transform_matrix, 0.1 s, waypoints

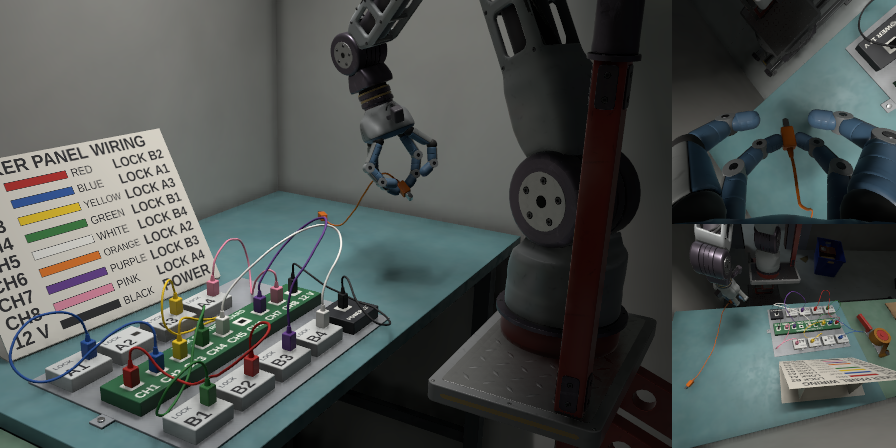R 635 -209 175, -41 -2 -91, 59 76 -28, 46, tips 18 -30 130, 18 31 129, -18 19 146, -18 -8 143. Base. Camera 50 986 533, 50 -81 -31, -85 -53 1
matrix: -0.694 0.590 -0.413 0.635 0.654 0.756 -0.019 -0.209 0.301 -0.283 -0.911 0.175; gripper: 0.046; thumb: 0.018 -0.030 0.130; index: 0.018 0.031 0.129; middle: -0.018 0.019 0.146; ring: -0.018 -0.008 0.143
base: 0.000 0.000 0.000

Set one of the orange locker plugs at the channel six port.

matrix: -0.656 0.678 -0.331 0.646 0.729 0.684 -0.044 -0.177 0.197 -0.270 -0.943 0.184; middle: -0.018 0.006 0.141; ring: -0.018 0.004 0.137
base: 0.000 0.000 -0.001
